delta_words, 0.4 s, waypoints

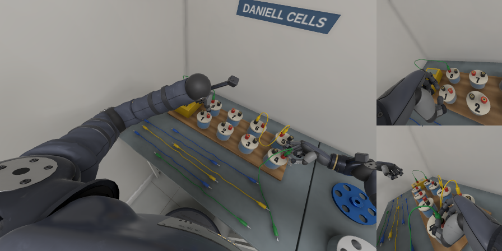R 399 541 253, -85 52 -4, -5 -1 100, 1, tips 21 36 106, 19 58 108, 6 45 63, -10 43 56, -22 41 51. L 84 434 428, 26 97 2, 8 0 -100, 9, tips 18 -30 106, 18 -64 108, 6 -44 74, -10 -40 66, -21 -39 59. Base. Camera 643, 0 80 60, 100 0 0

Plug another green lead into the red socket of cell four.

R up 1 near 1 tipnear 1 close 1t499519489i504480485m500500500r500500500l501500501 L right 1 away 1 tipaway 0 close 1t501500500i500500500m499500500r500500500l499500499 B500500500
